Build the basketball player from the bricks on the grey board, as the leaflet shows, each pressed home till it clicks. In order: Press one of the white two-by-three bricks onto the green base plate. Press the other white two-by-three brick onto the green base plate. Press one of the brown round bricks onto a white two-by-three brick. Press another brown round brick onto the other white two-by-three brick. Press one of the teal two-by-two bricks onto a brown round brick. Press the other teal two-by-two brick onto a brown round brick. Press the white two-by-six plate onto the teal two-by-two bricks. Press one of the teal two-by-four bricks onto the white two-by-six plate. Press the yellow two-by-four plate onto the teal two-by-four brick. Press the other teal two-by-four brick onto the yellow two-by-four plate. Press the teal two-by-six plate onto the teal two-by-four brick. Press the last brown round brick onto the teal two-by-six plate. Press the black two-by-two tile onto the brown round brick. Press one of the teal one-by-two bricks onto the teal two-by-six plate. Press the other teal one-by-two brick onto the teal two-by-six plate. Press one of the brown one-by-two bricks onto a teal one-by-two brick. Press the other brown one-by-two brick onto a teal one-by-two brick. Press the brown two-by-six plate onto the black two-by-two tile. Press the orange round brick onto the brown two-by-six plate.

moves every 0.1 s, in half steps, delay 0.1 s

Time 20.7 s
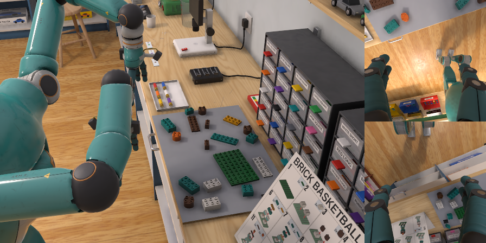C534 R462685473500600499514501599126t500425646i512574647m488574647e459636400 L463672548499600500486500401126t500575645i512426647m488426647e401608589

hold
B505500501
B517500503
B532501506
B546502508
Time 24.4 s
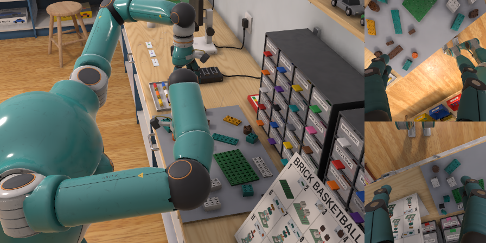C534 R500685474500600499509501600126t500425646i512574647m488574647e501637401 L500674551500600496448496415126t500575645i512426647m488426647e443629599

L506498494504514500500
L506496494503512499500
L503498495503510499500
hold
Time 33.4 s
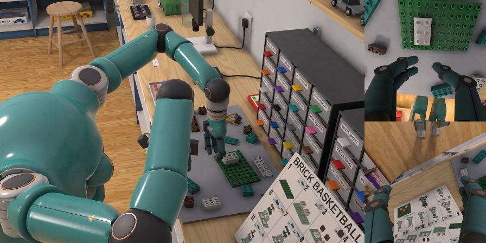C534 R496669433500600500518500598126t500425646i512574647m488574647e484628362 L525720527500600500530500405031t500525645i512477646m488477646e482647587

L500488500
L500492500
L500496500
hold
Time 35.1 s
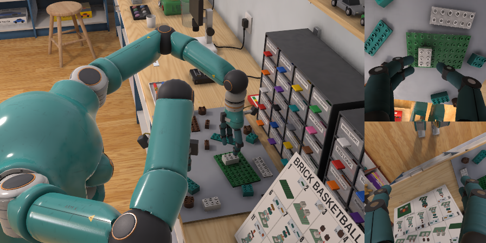C534 R496669433500600500518500598126t500425646i512574647m488574647e484628362 L538717534500600500531500405041t500530645i512472646m488472646e485648585

L500540500
L500542500499498497500
L497536501
L500524500500500500500
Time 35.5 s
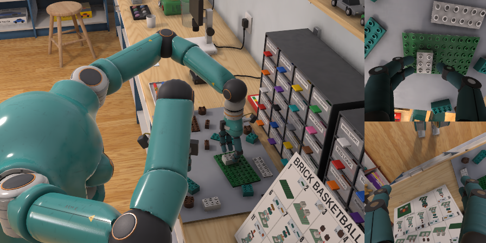C534 R496669433500600500518500598126t500425646i512574647m488574647e484628362 L538726534501600500532500405041t500530645i512472646m488472646e486651585

L500512500
hold
L500500500
hold
Lt500496500i500503500m500504500
Lt500488500i500511500m500512500
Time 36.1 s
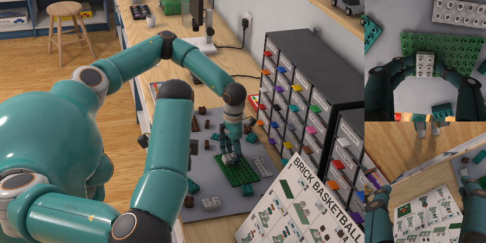C534 R496669433500600500518500598126t500425646i512574647m488574647e484628362 L538728534500600500532500405041t500530645i512472646m488472646e486652585

Li500511500
Lt500498500i500501500m500502500
Lt500491496i500506498m500507497
Lt500480491i500514495m500515494
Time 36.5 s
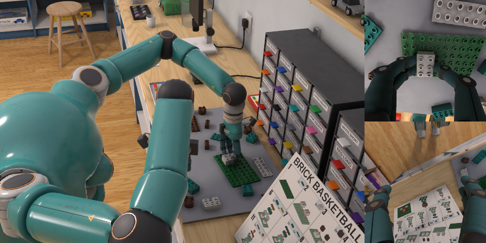C534 R496669433500600500518500598126t500425646i512574647m488574647e484628362 L538728534500600500532500405029t500523646i512477647m488477647e486652585

L500496500t500473487i500520492m500521491
L499474502t500475488m500520492
L499456502t500473488i500522492m500522492
L496478507499502497500i500521492
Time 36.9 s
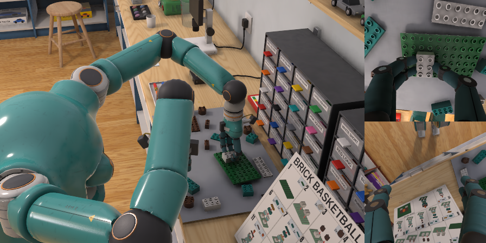C534 R496669433500600500518500598126t500425646i512574647m488574647e484628362 L538724534500600500532500405025t500521644i512478646m488479646e486651585

L497510510
L498518508t500474488
hold
hold
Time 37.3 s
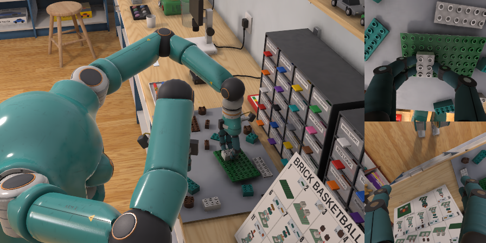C534 R496669433500600500518500598126t500425646i512574647m488574647e484628362 L537725535501600500531499405025t500521644i512478646m488478646e484650586

hold
L490500497e496494503
L480502496e494488503
L472504494e489492508
L470504493
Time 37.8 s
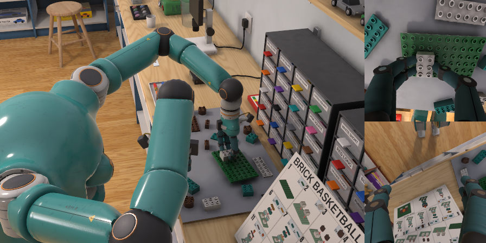C534 R496669433500600500518500598126t500425646i512574647m488574647e484628362 L536725535501600500531499405025t500521644i512478646m488479646e483649587

L473508495502500501500
L484506496
L490508497
L496508500
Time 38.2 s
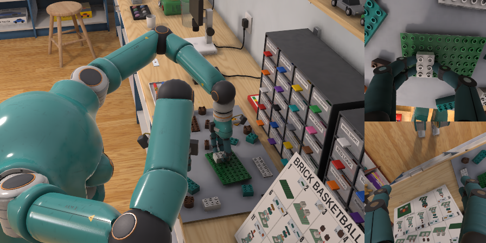C534 R496669433500600500518500598126t500425646i512574647m488574647e484628362 L530726534501600500531500405025t500521644i512478646m488479646e482649588

L500506500
L500506500
L500506500
L500506500
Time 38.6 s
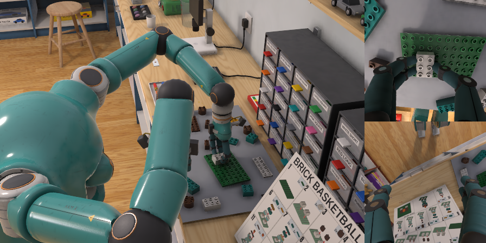C534 R496669433500600500518500598126t500425646i512574647m488574647e484628362 L529728534501600500531500405025t500521644i512478646m488479646e482650588

L500510500
L499518502
L499524502
L499528502
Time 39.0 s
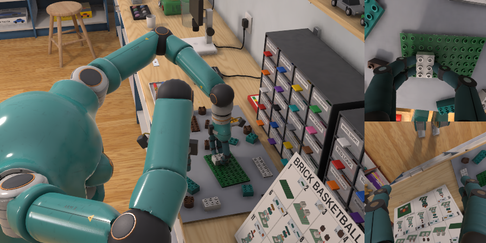C534 R496668433500600500518500598126t500425646i512574647m488574647e484628362 L529728534501600500531500405025t500521644i512478646m488478646e482650588

hold
hold
L499516502
L499508502
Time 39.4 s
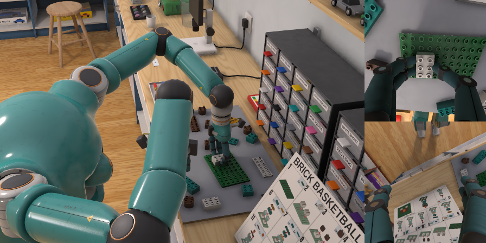C534 R496669433500600500518500598126t500425646i512574647m488574647e484628362 L529729533502600500531500405025t500521644i512478645m488479646e482650588

L500506500
hold
hold
hold
L500504500t500480492i500516495m500517495
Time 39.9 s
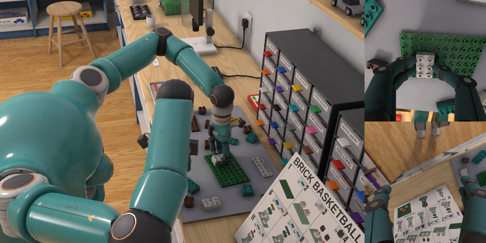C534 R496669433500600500518500598126t500425646i512574647m488574647e484628362 L529729533501600501531500405026t500521644i512478646m488478646e482650588

L502502501500500500500t500493498i500506499m500506499
Lt500501500i500499500m500499500
Lt500502500i500498500m500498500
Lt500503500i500497500m500497500
L500500500t500503500i500496500m500496500
L500482500500504500500t500513500i500488500m500487500
L499462497500512500500m500486500
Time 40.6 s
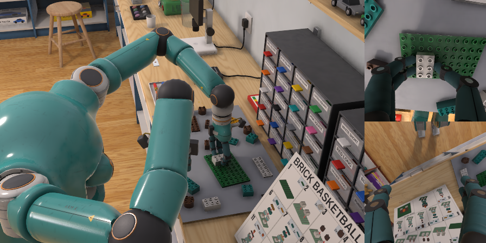C534 R496669433500600500518500598126t500425646i512574647m488574647e484628362 L529729534501600501531500405031t500524645i512475646m488476646e482650588

L496450482500530500500t500510500m500491500
L494452465500548500500
L489464444500562500500
L485476429502570501500e537498468
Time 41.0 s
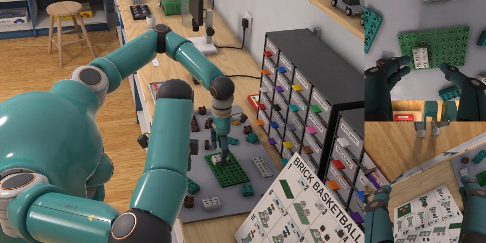C534 R496668433500600500518500598126t500425646i512574647m488574647e484628362 L529721531502600500516500401055t500536645i512465646m488464646e482648587

L485488422502572501500t500501501e543500462
L484496419501572503500i500499501
L484500419499572502500
L483502421500572500500
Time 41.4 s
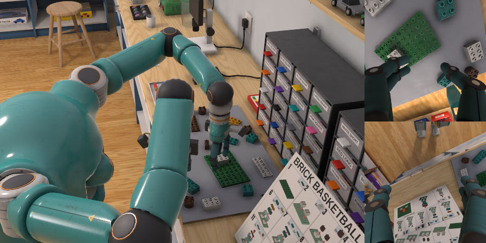C534 R496668433500600500518500598126t500425646i512574647m488574647e484628362 L526716516501600500465501406057t500538645i512464646m488464646e491648579

L483500421500570500500
L484500419500570500500
L485504422500568500500e539506439
L485508429500564500500
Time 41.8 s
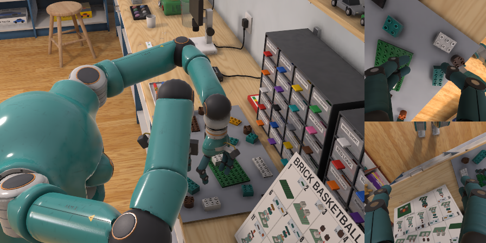C534 R496669433500600500518500598126t500425646i512574647m488574647e484628362 L522717497500600500418500442058t500538646i512463647m488464646e500651568

L490512447500546500500
L494516469500526500500
L496512486500512500500
hold
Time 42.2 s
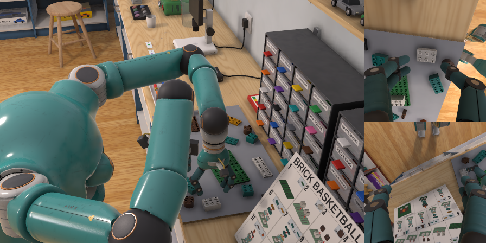C534 R496669433500600500518500598126t500425646i512574647m488574647e484628362 L520718486500600500404500473058t500538646i512463647m488464646e506653558

hold
hold
L500514500
L500528500
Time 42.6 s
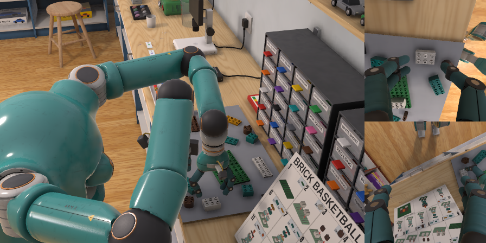C534 R496669433500600500518500598126t500425646i512574647m488574647e483628362 L519720485500600500403500476058t500538646i512463647m488464646e506653558

L499538502499502502500
L500540500
L500536500
L500526500
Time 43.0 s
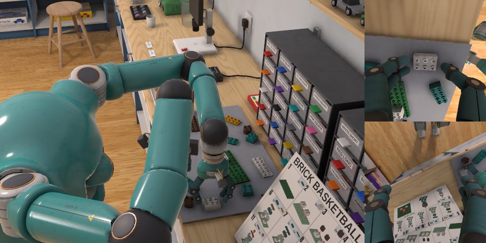C534 R496669433500600500518500598126t500425646i512574647m488574647e483628362 L519728485499600500403499477058t500538646i512463647m488464646e506658557

hold
L500504500
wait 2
Lt500496500i500504500m500504501
Lt500488500i500512500m500512501
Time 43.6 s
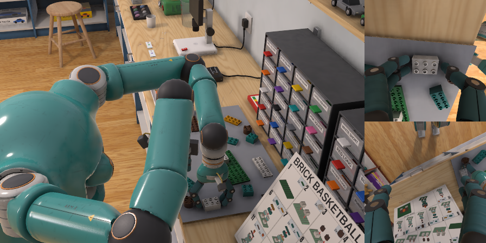C534 R496669433500600500518500598126t500425646i512574647m488574647e483628362 L519730485500600500403499477058t500538646i512463647m488464646e506660557

Lt500488500i500512500m500512500
Lt500495499i500504499m500504499
Lt500487496i500509497m500509497
Lt500476491i500517494m500517494
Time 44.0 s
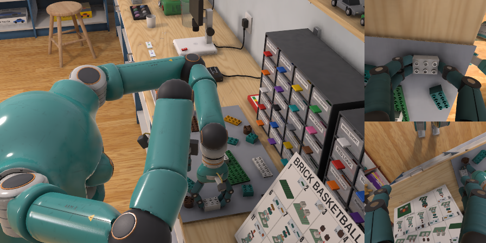C534 R496669433500600500518500598126t500425646i512574647m488574647e483628362 L519730485500600500403499477044t500531646i512470647m488470647e506660557

L501496503t500471488i500522493m500522493
L503478506t500472489
L508462515t500471489i500523493m500523493
L520462544500496500500
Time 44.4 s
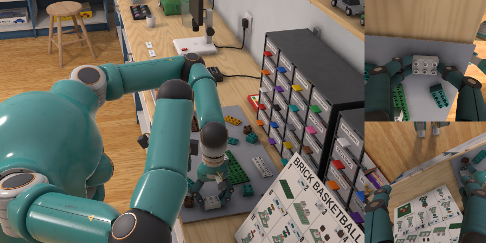C534 R496669433500600500518500598126t500425646i512574647m488574647e483628362 L519728485499600500403499477041t500529645i512471646m488471646e506659558

L531472573500494500500
L541484589500492500500
L544494593499494502500e460478558
L542500592500494500500e461484552
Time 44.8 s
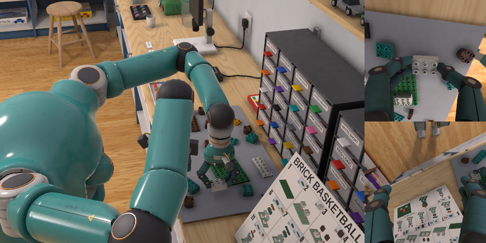C534 R496669433500600500518500598126t500425646i512574647m488574647e483628362 L526722499500600499404500473041t500529645i512471646m488471646e500654568

L538504586500494500500e466492543
L529514565502496501500
L518518539
L509514516500498500500
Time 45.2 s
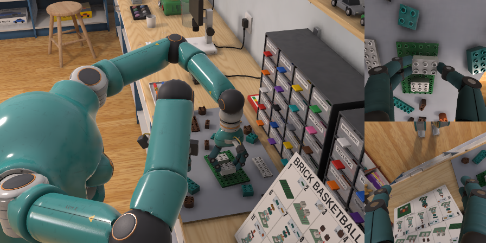C534 R496669433500600500518500598126t500425646i512574647m488574647e484628362 L533723516499600499405499469041t500529645i512471646m488471646e493652578

hold
L500500500
hold
hold
L499506502501502498500
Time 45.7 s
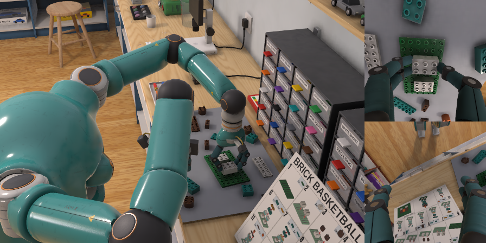C534 R496669433500600500518500598126t500425646i512574647m488574647e484628362 L535725518499600499405499468041t500529645i512471646m488471646e492653578

L497512501
L497512501
L500508500
L500506500
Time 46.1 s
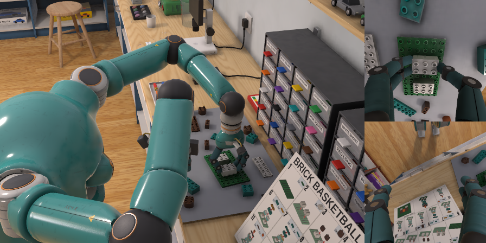C534 R496669433500600500518500598126t500425646i512574647m488574647e484628362 L534727519500600499405499469041t500529645i512471646m488471646e492653578

L500506500
L500506500
L500508500
L500512500
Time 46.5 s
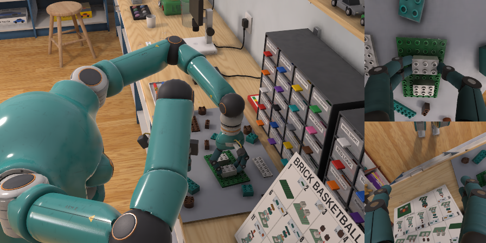C534 R496669433500600500518500598126t500425646i512574647m488574647e484628362 L534728519500600499405499469041t500529645i512471646m488471646e492654578

L499518502
L498524504500500500500
L498528504
L498524504
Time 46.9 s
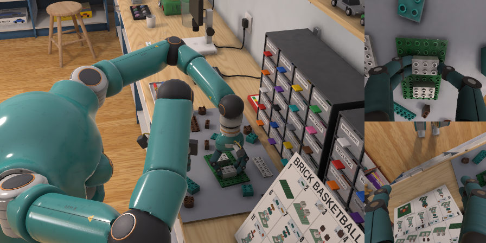C534 R496669433500600500518500598126t500425646i512574647m488574647e484628362 L534729518501600499405500469041t500529645i512471646m488471646e492655578

hold
L499516502
L499508502
L500506500
hold
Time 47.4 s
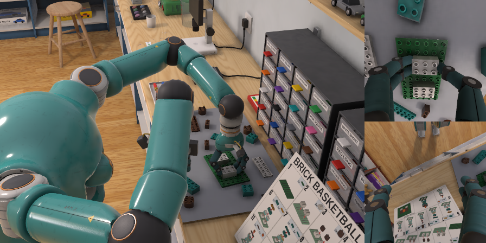C534 R496669433500600500518500598126t500425646i512574647m488574647e484628362 L534729518500600499405500469041t500529645i512471646m488471646e492655579

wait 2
L500504500t500478493i500518496m500517496
L500500500t500492498i500506499m500506499
Lt500501500i500499500m500499500
Lt500502500i500498500m500498500
Lt500503500i500497500m500497500
L500498500t500503500i500497500m500497500
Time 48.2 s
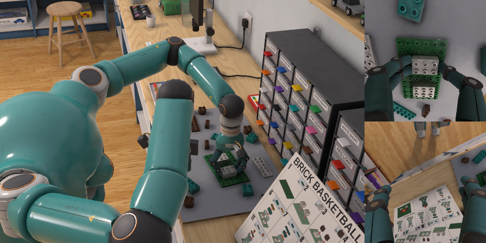C534 R496669433500600500518500598126t500425646i512574647m488574647e484628362 L534729518500600499405500469046t500532645i512468646m488468646e492655578

L500476500500496500500t500503500i500497500m500497500
L499448506500490500500
L494430528500476500500t500502500
L490430558500462500500
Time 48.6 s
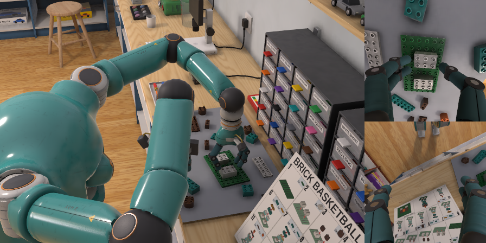C534 R496669433500600500518500598126t500425646i512574647m488574647e484628362 L534724519500600499406500466051t500534645i512466646m488466646e491652579

L485452585500456500500
L481476601500456500500m500499500
L479492609500456500500e426470547
L481498610500456500500
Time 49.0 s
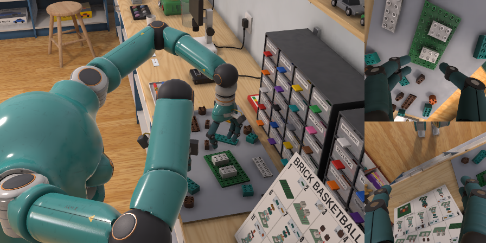C534 R496669433500600500518500598126t500425646i512574647m488574647e484628362 L531713538501600499423500436053t500536645i512465646m488465646e479645589

L481500610499456502500
L481502610501456503500
L481500610502456501500
L481502610500456500500
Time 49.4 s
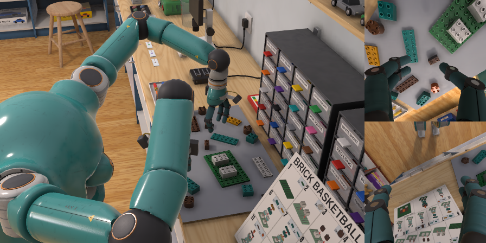C534 R496669433500600500518500598126t500425646i512574647m488574647e484628362 L527713559500600499444500417053t500536645i512465646m488465646e464640597

L481502610500456500500
L481500610500456500500
L479500609500456500500
L479502609502456501500
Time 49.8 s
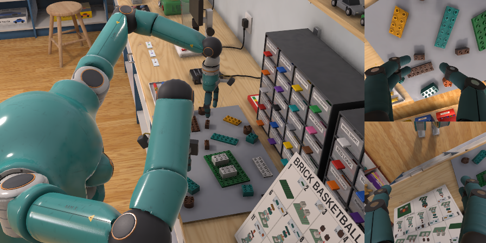C534 R496669433500600500518500598126t500425646i512574647m488574647e483628362 L523713582500600499474499403053t500536645i512465646m488465646e452636600

L480508607502456501500
L484516598500458500500
L489528569500468500500
L495538536502480501500
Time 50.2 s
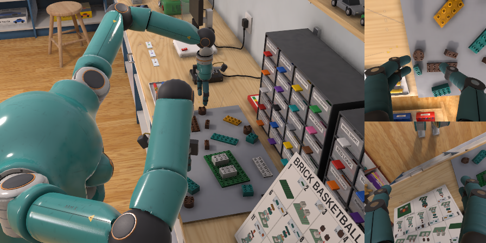C534 R496669433500600500518500598126t500425646i512574647m488574647e484628362 L518715607500600499510499401053t500536645i512465646m488465646e447634600

L498526512
hold
L500500500501500498500
hold
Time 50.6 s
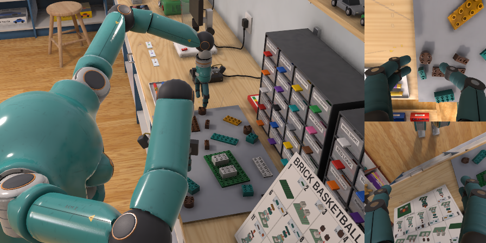C534 R496669433500600500518500598126t500425646i512574647m488574647e484628362 L518720610500600500516500401053t500536645i512465646m488465646e449635600

hold
L498508499t500496500i500504500m500504500
L499518497i500505500m500505500
L499528497t500496500
